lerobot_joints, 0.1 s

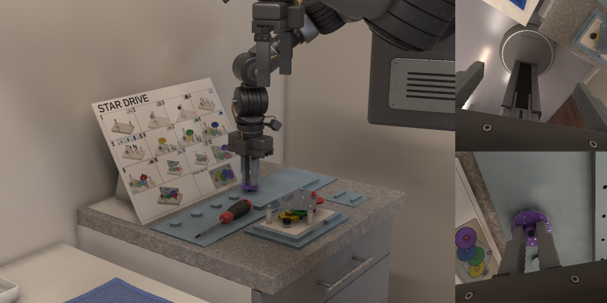R joints 79 43 -120 78 -51 -1 54, 520 -411 32, 0 0 -100, -96 29 0, 15. L joints 119 5 -86 133 -74 24 -137, 315 38 394, 0 0 -100, 0 -100 0, 110. Torso joints 925. Camera -27 1119 593, 35 -89 -29, -93 -37 0
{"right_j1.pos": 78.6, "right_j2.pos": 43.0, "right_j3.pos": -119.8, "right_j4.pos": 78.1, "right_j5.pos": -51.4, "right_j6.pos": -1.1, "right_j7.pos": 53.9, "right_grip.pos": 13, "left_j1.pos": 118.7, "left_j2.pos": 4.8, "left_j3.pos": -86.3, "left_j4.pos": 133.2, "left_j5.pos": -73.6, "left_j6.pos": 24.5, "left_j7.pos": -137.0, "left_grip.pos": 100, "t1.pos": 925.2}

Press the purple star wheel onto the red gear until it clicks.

{"right_j1.pos": 80.6, "right_j2.pos": 45.5, "right_j3.pos": -118.7, "right_j4.pos": 86.9, "right_j5.pos": -54.2, "right_j6.pos": -4.9, "right_j7.pos": 58.4, "right_grip.pos": 0, "left_j1.pos": 118.7, "left_j2.pos": 4.8, "left_j3.pos": -86.2, "left_j4.pos": 133.4, "left_j5.pos": -73.6, "left_j6.pos": 24.5, "left_j7.pos": -136.8, "left_grip.pos": 100, "t1.pos": 925.2}
